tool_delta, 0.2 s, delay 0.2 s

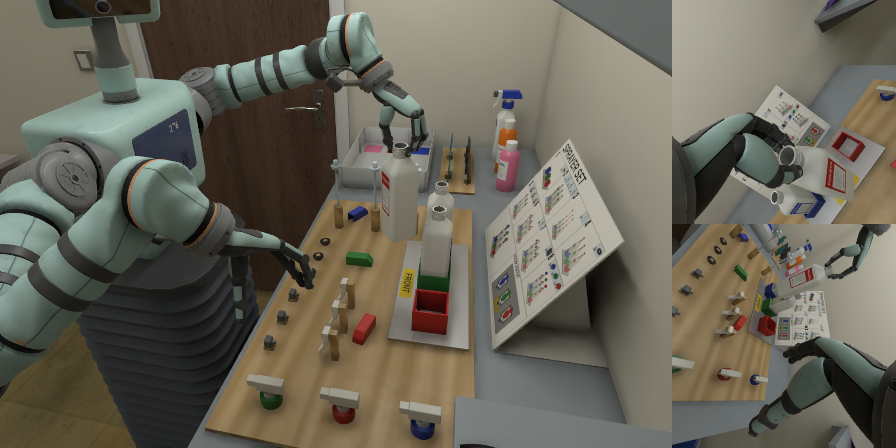R -100 377 440, 22 94 -26, 76 1 65, 81, tips 13 -10 103, 20 89 104, 6 90 105. L 100 299 736, -1 100 1, -91 -1 42, 19, tips 12 -21 104, 20 -53 105, 5 -52 105. Base. Camera 647, -3 52 85, 100 5 0

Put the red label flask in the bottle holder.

R500500500t500500500i500500500 L551433559501501548485t502481494i498511496m500508496
